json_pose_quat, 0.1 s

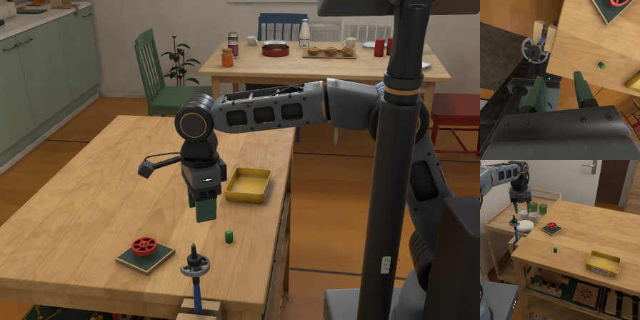R 142 455 1068, 1 1 -100, 95 30 1, 46. Base. Camera -687 399 1579, 90 -2 -44, -4 -100 -2
{"arm": {"position": [0.142, 0.455, 1.068], "rotation": [0.001, 0.592, 0.806, 0.009], "gripper": 0.046}, "base": [0.000, 0.000, 0.000]}

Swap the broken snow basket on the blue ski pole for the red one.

{"arm": {"position": [0.096, 0.469, 1.060], "rotation": [-0.003, 0.599, 0.801, 0.006]}, "base": [0.000, 0.000, -0.001]}
